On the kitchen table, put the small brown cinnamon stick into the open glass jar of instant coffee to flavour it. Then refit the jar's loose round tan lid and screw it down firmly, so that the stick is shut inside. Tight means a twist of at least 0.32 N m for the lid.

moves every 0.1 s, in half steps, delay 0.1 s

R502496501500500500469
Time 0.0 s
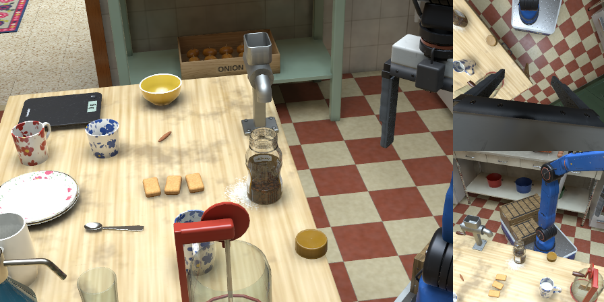C532 R566644473500600500577500436128

R496500511
R486504525500500500463
R473510548
R460518566500498500489
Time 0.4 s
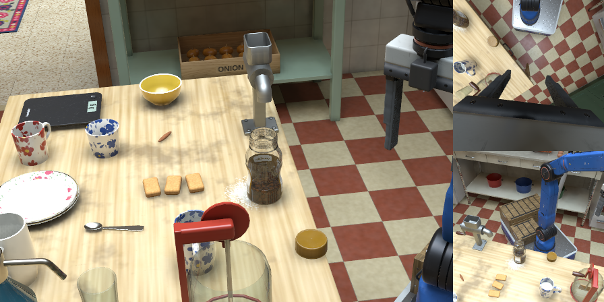C532 R563645476501600500577500436091

R449522581
R443524587501498503494
R441526593501498503500
R441526593501498503493
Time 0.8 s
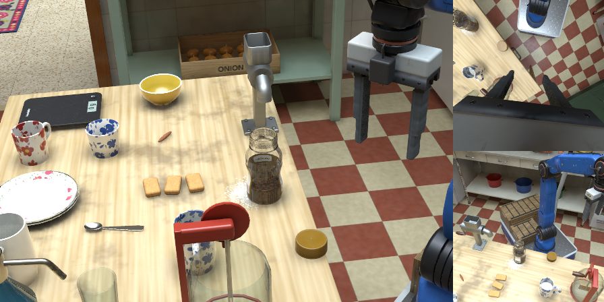C532 R552650493501600499578499437078

R441526593
R441526593503498503494
R441526593
R441526593503498503493
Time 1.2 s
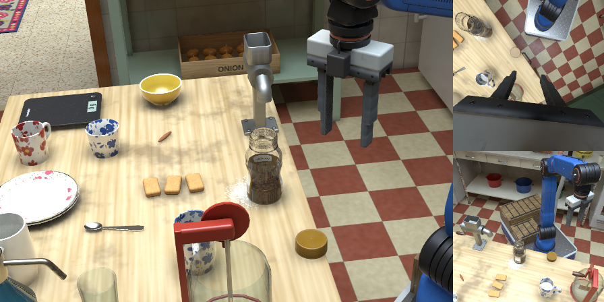C532 R539656512501600499579499438065

R439526592
R438526594504498501493
R438526594
R441526593501498503494
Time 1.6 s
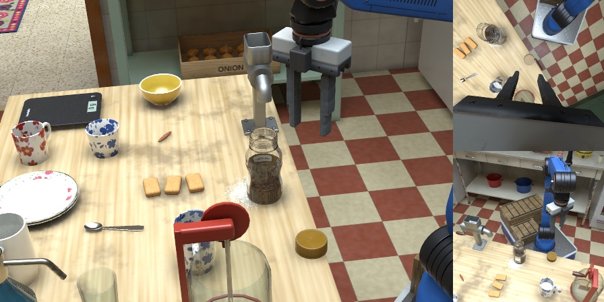C532 R525663533501600499580499439051

R441526593501498503500
R439526592504498501493
R439526592504498501500
R439524592504498501496
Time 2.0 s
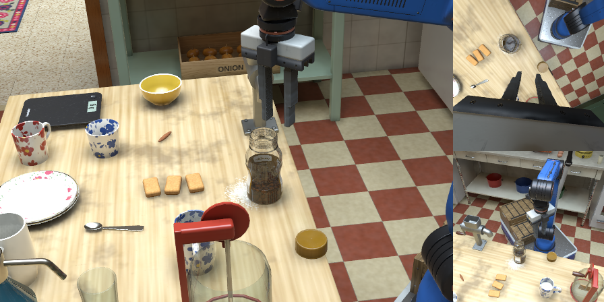C532 R513669550501600499580499440038

R441526593
R438526594504498501500
R438526594
R439526592501498503500
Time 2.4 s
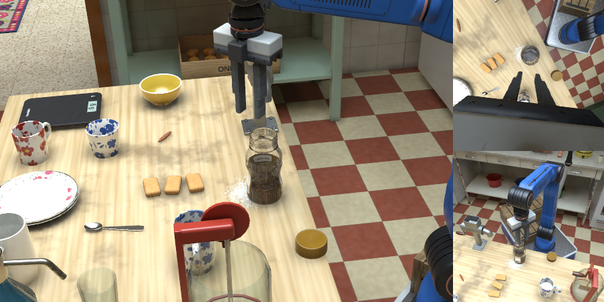C532 R500675569501600499581499442034

R439526592501496503500
R441526593
R439528592
R440530590502498501500
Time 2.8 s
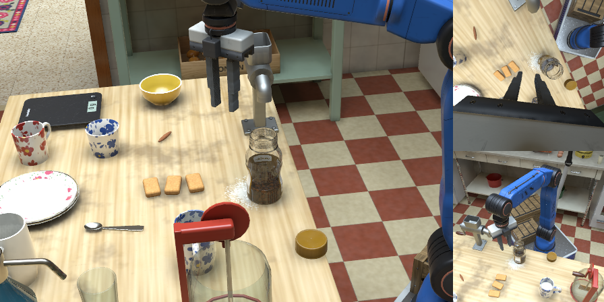C532 R488681588500600499582499443034

R440534590
R442538589502498501500
R443542587
R444546585504498501500
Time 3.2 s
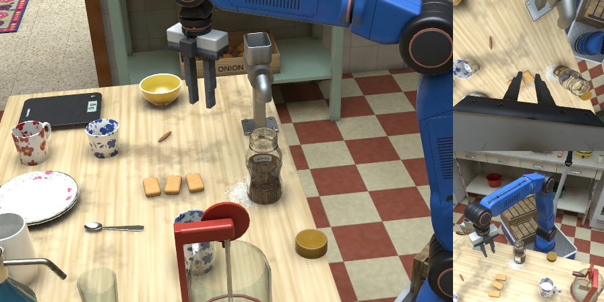C532 R475689606500600499583499444034

R446550584
R448554581502498501500
R448558581
R448562579502498501500
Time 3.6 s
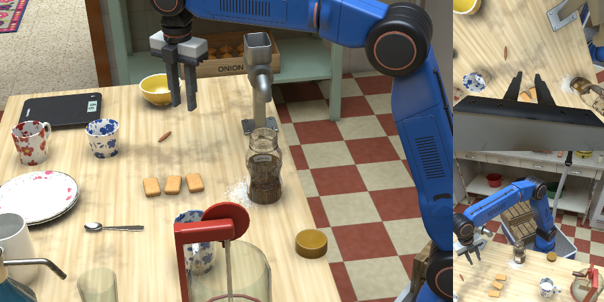C532 R463701624500600499584499445034

R452558574501498503500
R456554569501498503500
R466544555
R474530539502498501500
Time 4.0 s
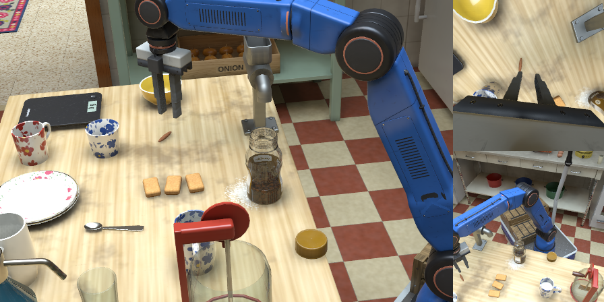C532 R453713639500600499584500446034

R487514523
hold
hold
hold
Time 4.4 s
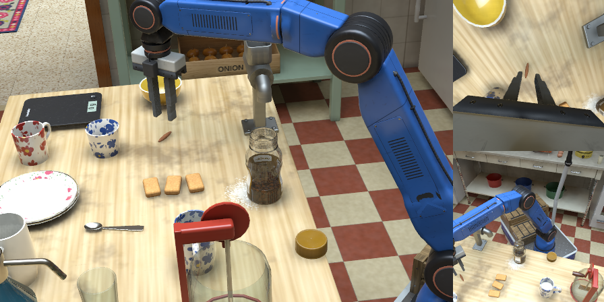C532 R450717643500600500585500447034

R502496501
hold
R504492501
hold
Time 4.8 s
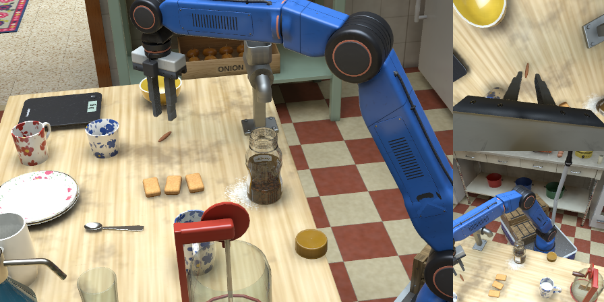C532 R450717643500600500585500447034

hold
hold
R501508503500500500495
R500522504
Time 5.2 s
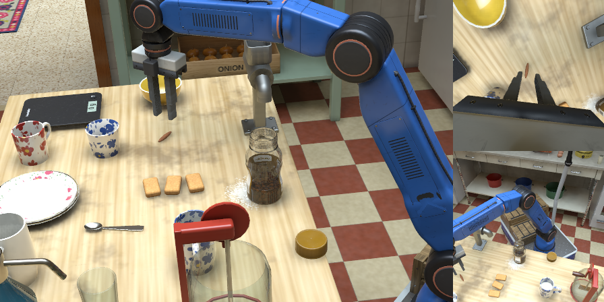C532 R450717643500600500585500447034

R499536508
R501542509
R502544507
R501540503499502502496
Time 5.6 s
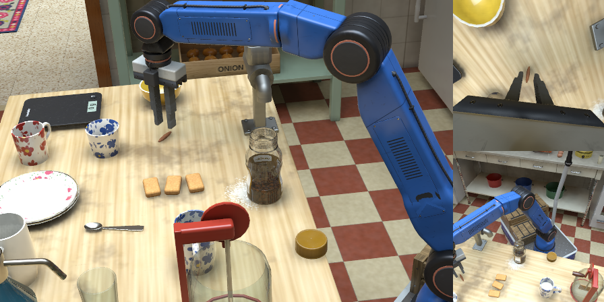C532 R450725644500600500585500447029

R502532501
R502522501500500500500
R502510501
hold
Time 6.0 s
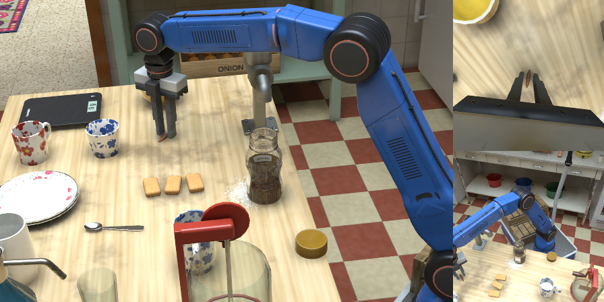C532 R450732645500600500585500447025

hold
R503494499500500500495
hold
hold
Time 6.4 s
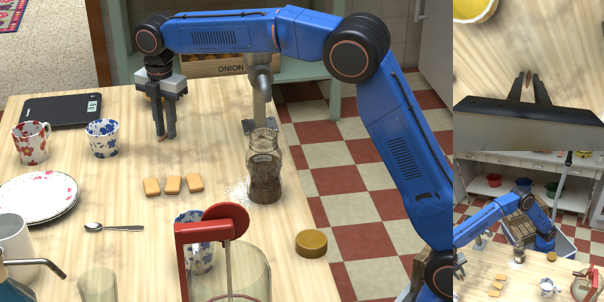C532 R450732645500600500585500447025

R502496501
R502496501500500500495
hold
R503496499499500502495
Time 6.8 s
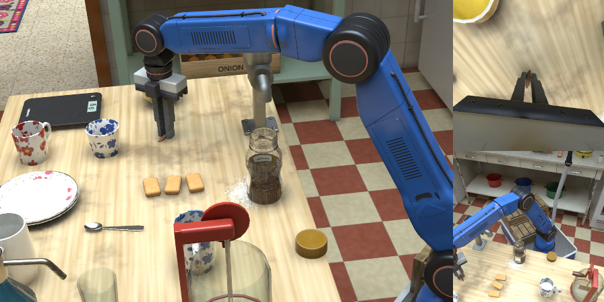C532 R450732645500600500585500447015

hold
R502496501500500500497
R502496501
hold
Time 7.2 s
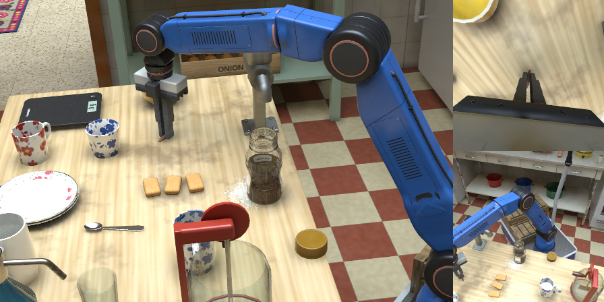C532 R450732645500600500585500447009

hold
R502478501500500500497
R505458498502500501500
R516440480505496498500
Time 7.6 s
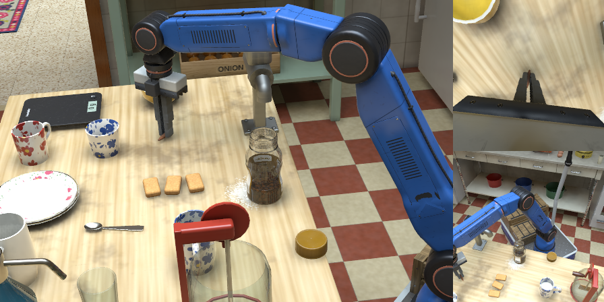C532 R450730645500600500585500447008

R528434460511494494500
R543438439517490489500
R551446428522488487500
R554448420524486488500
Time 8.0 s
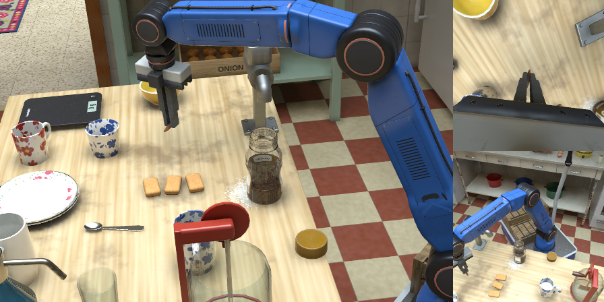C532 R456718635505599509587500451008

R552450419524486488500
R554448420524486488500
R554450420522486487500
R552448419523486490500
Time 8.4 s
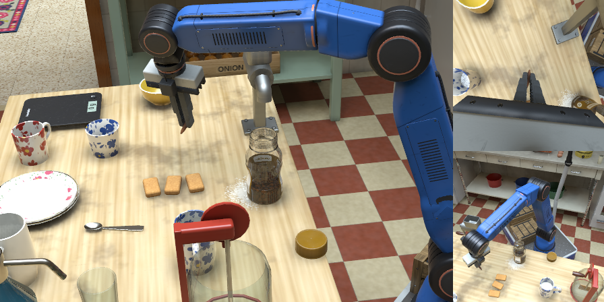C532 R467709618511595528592501461008

R552448419523486490500
R552448419525486490500
R552448421525488490500
R552448421524488492500
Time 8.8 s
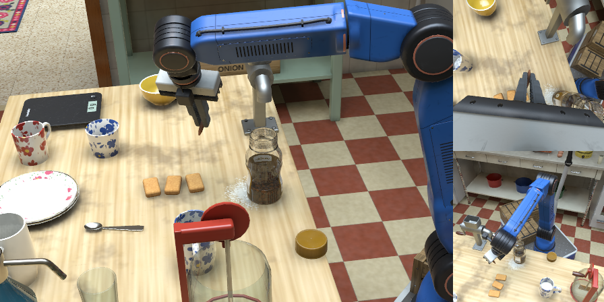C532 R477699602513588546596501471008

R551448419523486492500
R551446419524486492500
R550448421524488494500
R546452425523488496500
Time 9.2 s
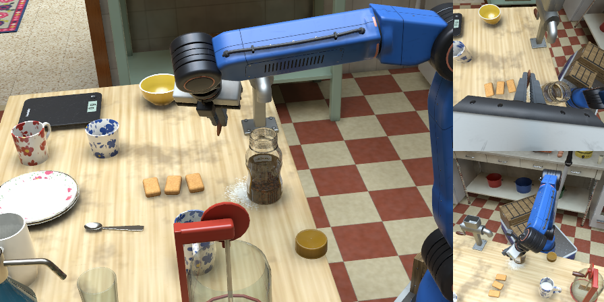C532 R488688585512577562598501480008

R540456434521490495500
R530466449517492496500
R522476466510496497500
R515486484
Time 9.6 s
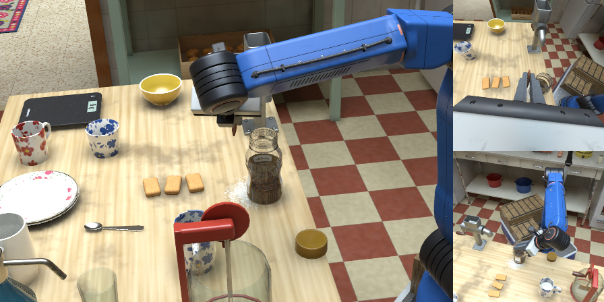C532 R495681572509568573599501488008

hold
R504496501500500500500
R502496501
R504496501
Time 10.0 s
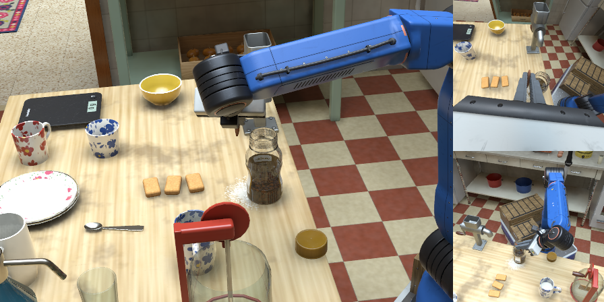C532 R496680571509567574599500488008

R517500506
R533502515
R551506524
R558510527
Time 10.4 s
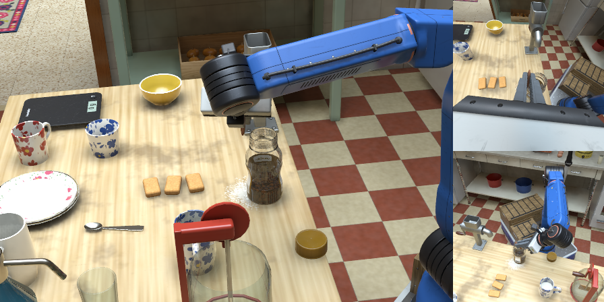C532 R500681573509567574599500488008

R552518522
R535526514
R517534506
R507536503
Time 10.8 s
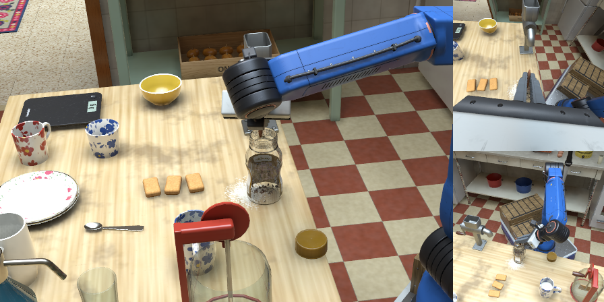C532 R508686577509567574599500488008

R502536501
R502528501500500500506
R504516500
hold
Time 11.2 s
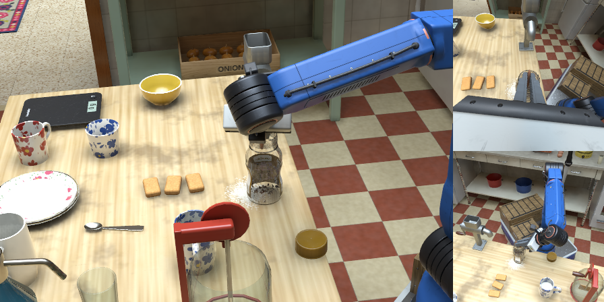C532 R509693578509567574599500488008

hold
hold
R502496501
hold
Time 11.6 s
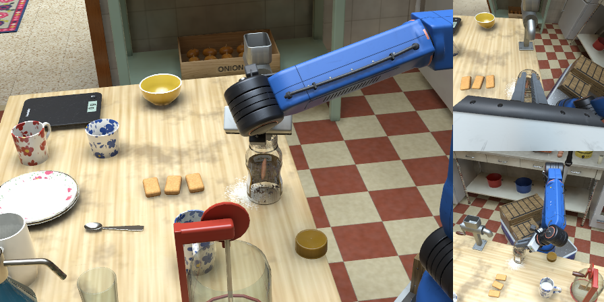C532 R509694577509567574599500488014

hold
hold
hold
hold
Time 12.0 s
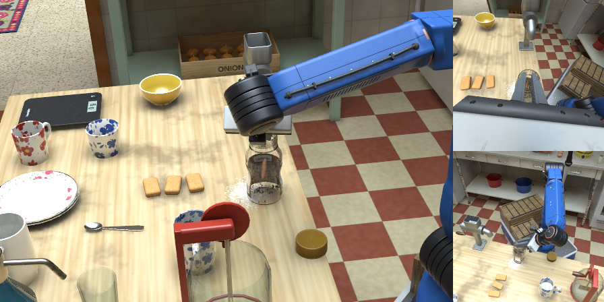C532 R509694577509567574599500488014

hold
hold
hold
hold
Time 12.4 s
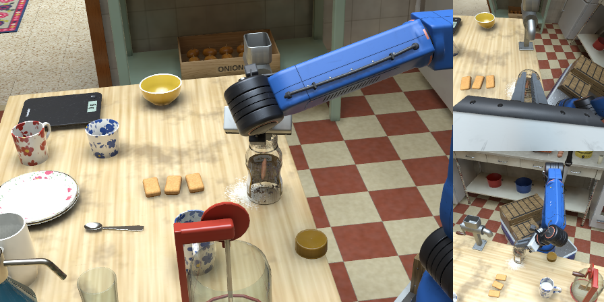C532 R509694577509567574599500488014

hold
hold
hold
hold
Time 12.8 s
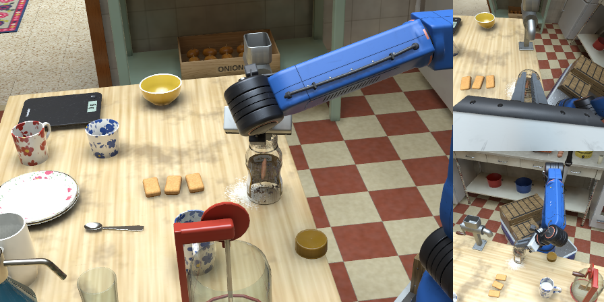C532 R509694577509567574599500488014

hold
hold
hold
hold
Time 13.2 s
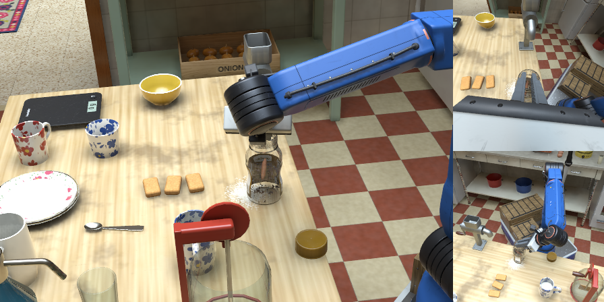C532 R509694577509567574599500488014

hold
hold
R501480496
R502462494
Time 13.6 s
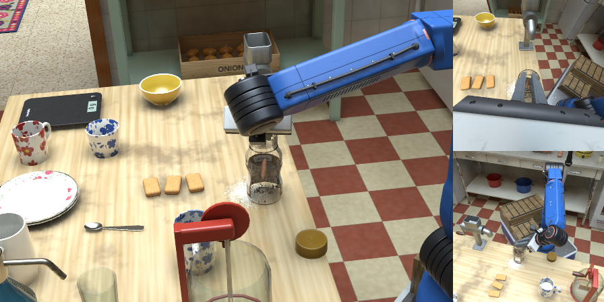C532 R509693577509567574599500488014

R505446487498496499500
R510444474498492499500
R519472450497480501500
R529512430493468502500
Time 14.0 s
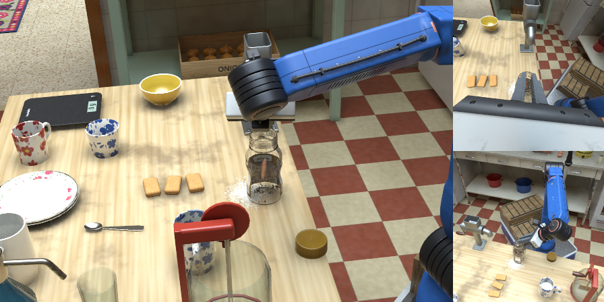C532 R510684573506568573600500492014

R535540419481460499500
R537554416467458496500
R536560413456458492500
R538564412449460487540
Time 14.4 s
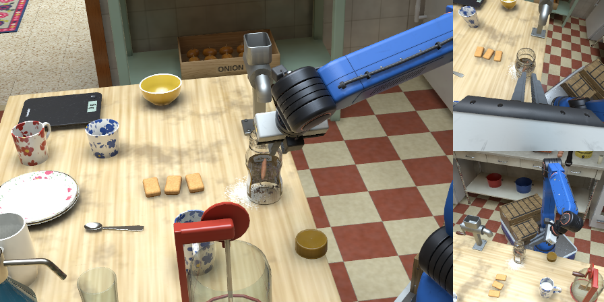C532 R516693556488578561598500520014

R539568410443460482540
R541568411440460477540
R541560417445462475540
R538552429452466475540
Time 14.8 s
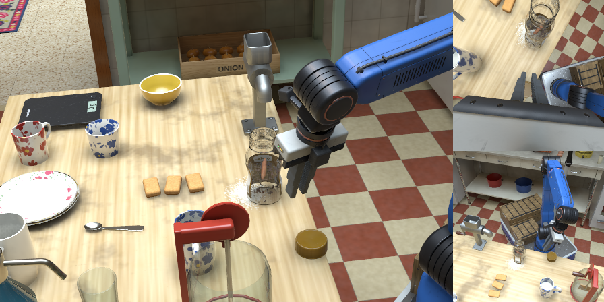C532 R524707538488596525588499547031

R530538445463474479540
R521526463474484484538
R512512481485492490500
hold
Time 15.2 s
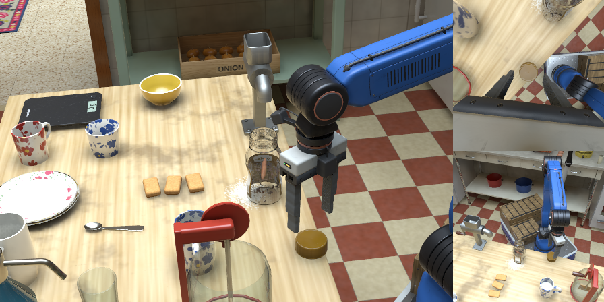C532 R529715528499600502579500561092

hold
hold
hold
hold
